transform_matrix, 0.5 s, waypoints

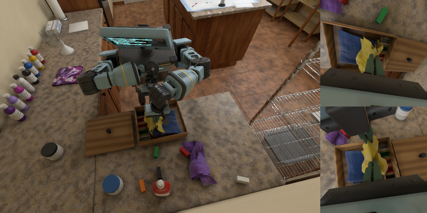R 467 -31 1079, 56 -13 -82, 0 -99 15, 3. L 550 -31 1076, -4 -16 -99, -1 -99 16, 4. Base. Camera 949 -45 1763, -57 7 -82, 19 98 -5
right matrix: 0.828 -0.004 0.560 0.467 0.082 -0.988 -0.128 -0.031 0.554 0.152 -0.818 1.079; gripper: 0.003
left matrix: 0.999 -0.008 -0.037 0.550 -0.014 -0.987 -0.157 -0.031 -0.035 0.158 -0.987 1.076; gripper: 0.004
base: 0.000 0.000 0.000

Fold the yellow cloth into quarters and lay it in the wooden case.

right matrix: 0.830 -0.003 0.557 0.466 0.129 -0.972 -0.198 -0.034 0.542 0.236 -0.806 1.096
left matrix: 0.999 -0.009 -0.040 0.551 -0.018 -0.970 -0.244 -0.035 -0.036 0.244 -0.969 1.093; gripper: 0.002
